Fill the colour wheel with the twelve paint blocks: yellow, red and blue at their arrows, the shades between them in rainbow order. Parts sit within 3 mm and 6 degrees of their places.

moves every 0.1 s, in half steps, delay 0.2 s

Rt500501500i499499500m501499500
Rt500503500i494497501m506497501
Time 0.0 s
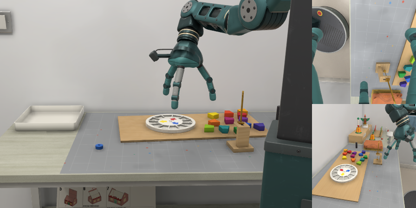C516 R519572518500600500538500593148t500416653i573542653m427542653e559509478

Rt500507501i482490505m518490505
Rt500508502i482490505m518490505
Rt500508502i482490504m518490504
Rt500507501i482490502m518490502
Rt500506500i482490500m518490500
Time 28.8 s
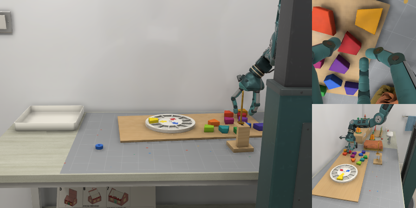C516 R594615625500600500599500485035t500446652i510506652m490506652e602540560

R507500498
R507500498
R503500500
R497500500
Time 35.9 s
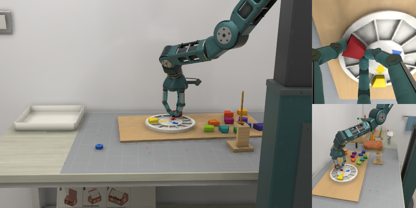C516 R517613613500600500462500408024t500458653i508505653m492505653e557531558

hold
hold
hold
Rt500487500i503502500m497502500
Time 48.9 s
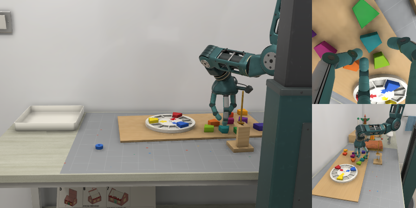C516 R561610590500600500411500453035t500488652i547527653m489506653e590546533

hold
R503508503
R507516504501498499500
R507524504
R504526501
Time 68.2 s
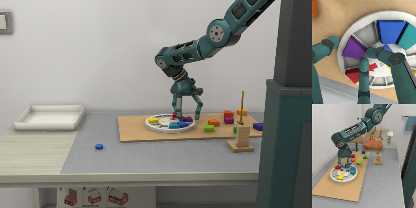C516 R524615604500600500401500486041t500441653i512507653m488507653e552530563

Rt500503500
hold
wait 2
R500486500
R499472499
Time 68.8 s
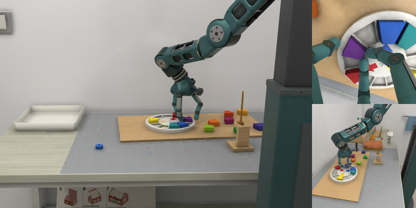C516 R524615604500600500401500486036t500445653i511506653m489506653e552530563

R503466497499498501500
R513468498499496501500
R544478495500486500500
R573490488500476500500
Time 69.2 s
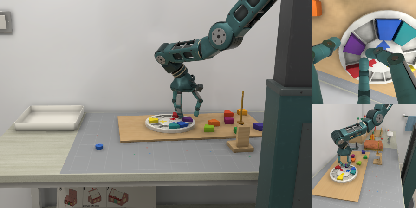C516 R524610604500600500401500486036t500445653i510506653m490506653e555532561

R597506483500470500500
R602514482500470500500
R578516486501476499500
R544512492501486499500
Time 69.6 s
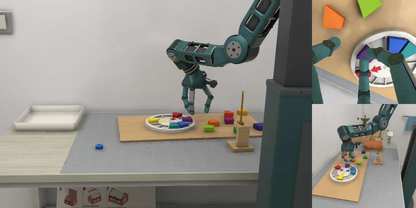C516 R537608602499600500404499472036t500445653i510506653m490506653e568542552

R514508500
hold
hold
hold
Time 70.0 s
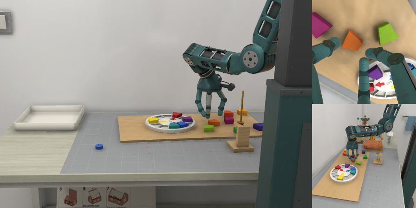C516 R548610600500600500408500461036t500445653i510506653m490506653e577547545

R506506500
R508514500500498500500
R507524501
R503528500
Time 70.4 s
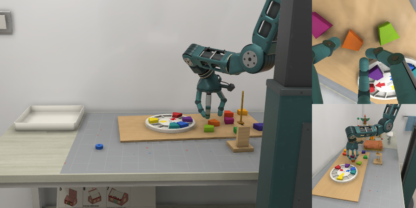C516 R548611600500600500408500461036t500445653i510506653m490506653e577547546

R500524500
R500514500
R500506500
hold
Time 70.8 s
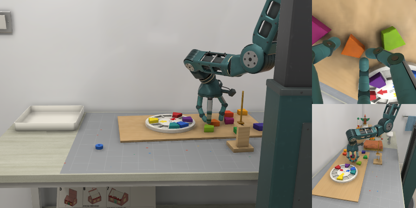C516 R549616600500600500408500460036t500445653i510506653m490506653e577547546

hold
hold
Rt500513500i497498500m503498500
hold
Rt500512499
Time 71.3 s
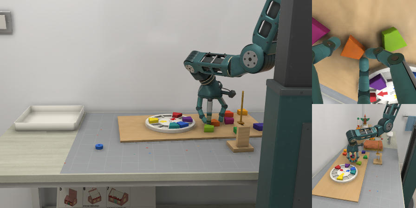C516 R549617600500600500408500460036t500445653i510506653m490506653e577547546

Rt500508499
Rt500512498i498499499m502499499
Rt500513497i496498498m504498498
Rt500514497i495497498m505497498
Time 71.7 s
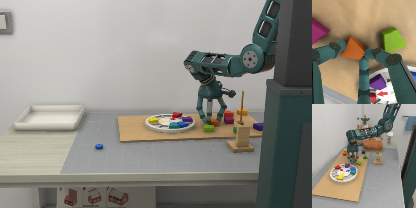C516 R549617600500600500408500460026t500456653i509505653m492505653e577547546

Ri494496497m506497497
Ri493496497m507496497
Ri493496496m507496496
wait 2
R500480500
R500460500
R500450500
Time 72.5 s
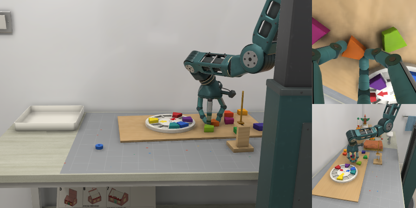C516 R549617600500600500408500460024t500458653i508505653m492505653e577547546

R497452500500498500500
R487464504500484500500
R469480509500466500500
R444492515500434500500
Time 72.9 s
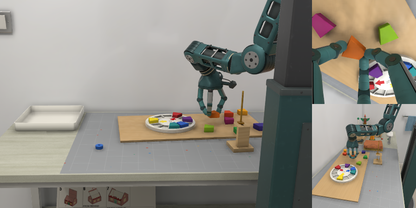C516 R549607600500600500409500459024t500458653i508505653m492505653e578547545

R421498521500406500500
R407500524500388500500
R401500527500380500500
R401500527501378501500
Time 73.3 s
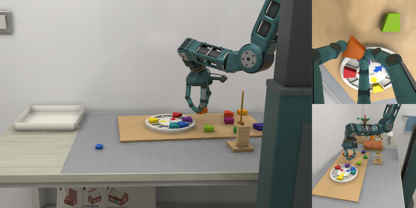C516 R536605604500600499441500419024t500458653i508505653m492505653e575547545

R403502525500380503500
R407508524500388503500
R417512522501400504500
R442512516501430504500
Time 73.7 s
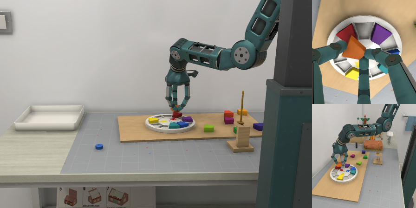C516 R516606609501600499522499402024t500458653i508505653m492505653e570544548

R468510510501462504500
R487506504500484503500
hold
hold
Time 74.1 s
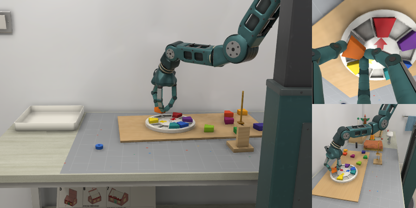C516 R506608612500600500561500421024t500458653i508505653m492505653e565541554

hold
R500512500
R500522500
R500522500
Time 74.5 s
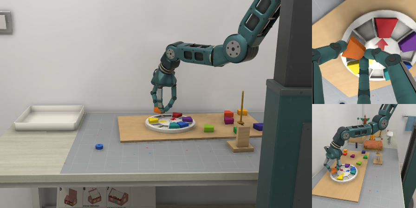C516 R506608612500600500562500421024t500458653i508505653m492505653e565541554

R499516501
R499512501
R500512500
R500512500
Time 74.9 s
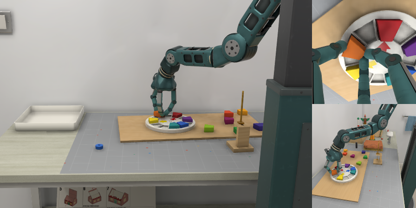C516 R506613612500600500562500421024t500458653i508505653m492505653e564540555

R500510500
R500506500
hold
hold
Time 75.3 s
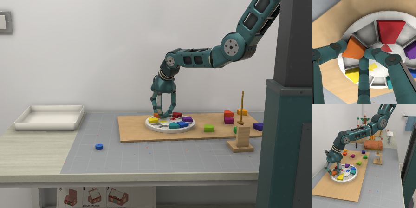C516 R505615612500600500561500421024t500458653i508505653m492505653e564539555

hold
Rt500487500i503502500m497502500
Rt500486501
Rt500486501i504502500m496502500
Rt500490499i502501500m498501500
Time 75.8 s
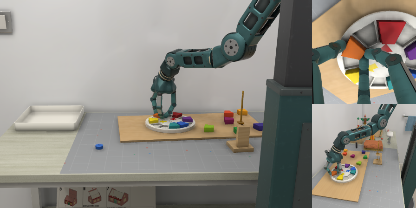C516 R505615612500600500561500421028t500453653i509505653m491505653e564539555

Rt500498499
Rt500503499i499500500m501500500
hold
Rt500503500
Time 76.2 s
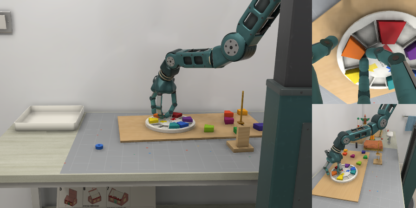C516 R505615612500600500561500421039t500442653i511506653m489506653e564539555

hold
Rt500501500
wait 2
R501486499
R503472497
R506464500500502500500
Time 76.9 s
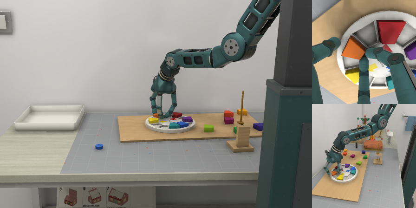C516 R506615612500600500561500421036t500446653i510506653m490506653e564539555

R513466504501510499500
R541476515501532499500
R572488526500556500500
R604496537499580499500
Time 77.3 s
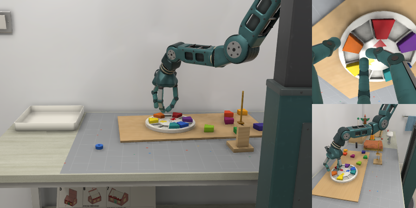C516 R508608612500600500557500418036t500446653i510506653m490506653e565541554

R624498542499594499500
R631500546500600500500
R634500546501602499500
R634500546500602497500
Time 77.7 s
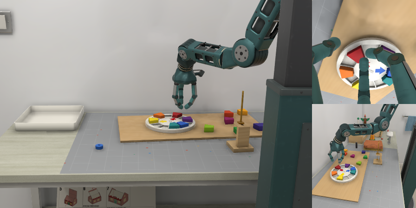C516 R529607620500600499503500400036t500446653i510506653m490506653e572544552

R631500546500602497500
R631502546499602499500
R629504548499600499500
R624510545500594497500
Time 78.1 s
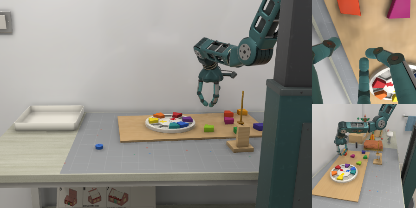C516 R556607629499600500436500423036t500446653i510506653m490506653e577543557

R608514538500582497500
R575514526500558497500
R541510515500534500500
R517506505
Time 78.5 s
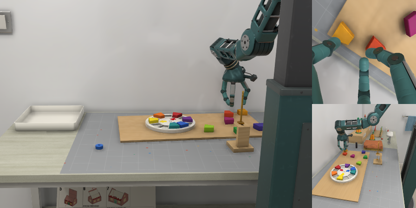C516 R580609637500600500403500476036t500446653i510506653m490506653e582538570

R504502501501504499500
hold
hold
R501516501
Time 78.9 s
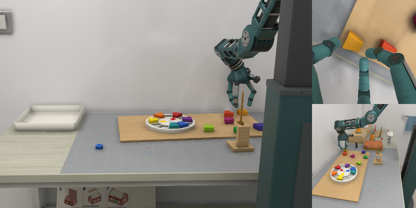C516 R584610639500600500401500485036t500446653i510506653m490506653e583535574

R504532501499498501500
R506534500
R503522500
R500512500
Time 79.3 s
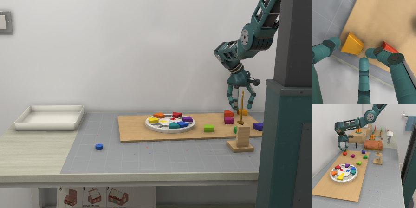C516 R584615639500600500401500485036t500446653i510506653m490506653e583534576

R500504500
hold
hold
hold
Rt500512500i497498500m503498500
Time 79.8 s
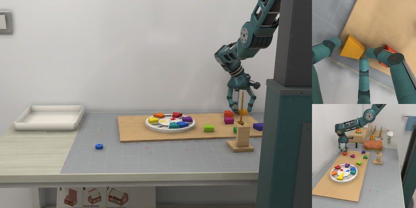C516 R585617639500600500401500484036t500446653i510506653m490506653e583533577

hold
Rt500511500
Rt500508500
Rt500511499i498499499m502499499
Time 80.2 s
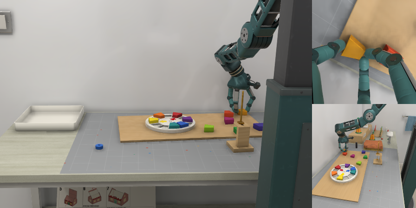C516 R585617639500600500401500484026t500455653i509505653m492505653e583533577

Rt500513498i496498498m504498498
Rt500514497i495497497m505497497
Ri494496497m506496497
Rt500514497i493496496m507496496
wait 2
R500496500
R500484500e500486500
R500474500e500472500
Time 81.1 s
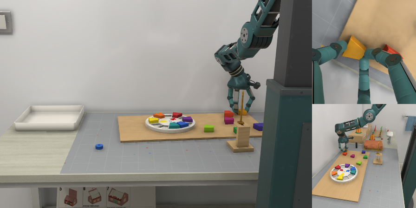C516 R585617639500600500401500484024t500458653i508505653m492505653e583533577

R500472500e499466501
R501484499e500482500
R500494500
hold
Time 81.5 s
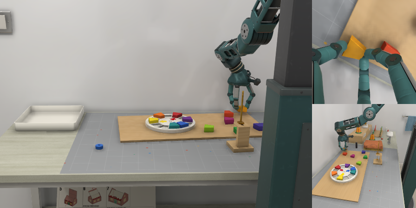C516 R585612639500600500401500484024t500458653i508505653m492505653e583529577

hold
hold
R500488500
R499476499501502499500
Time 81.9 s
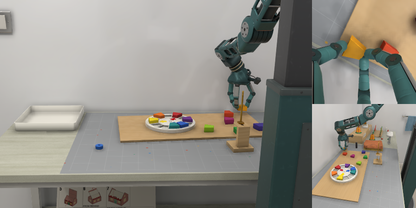C516 R585612639500600500401500484024t500458653i508505653m492505653e583528577

R494470494501508499500
R484472490501520499500
R462480482501548501500
R439488471503578503500
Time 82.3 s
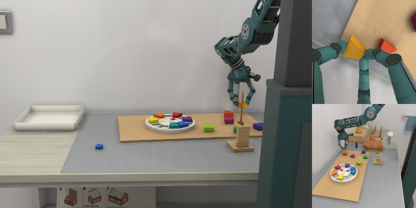C516 R584608638500600500401500487024t500458653i508505653m492505653e583530575

R422494463503598503500
R413498460503610503500
R412498459504614504500
R412496459503616506500
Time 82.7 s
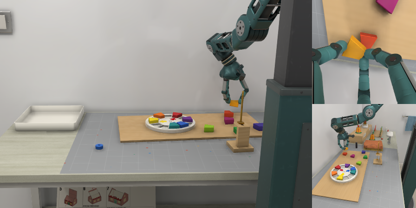C516 R573605633500600503406499534024t500458653i508505653m492505653e577526579

R412498462499616507500
R410500469496616507500
R411502471494616506500
R409502473494616506500
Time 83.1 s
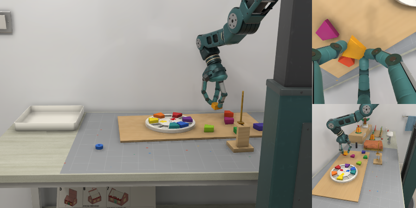C516 R555605625500600506460495591024t500458653i508505653m492505653e571521582

R411502471497618506500
R411502471497618506500
R410500469497618506500
R409500467499618504500
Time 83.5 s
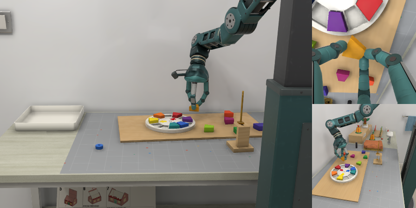C516 R536605620502600503539497592024t500458653i508505653m492505653e570523579

R409502467500618503500
R409504467500616503500
R415508470501610504500
R423512473503598503500
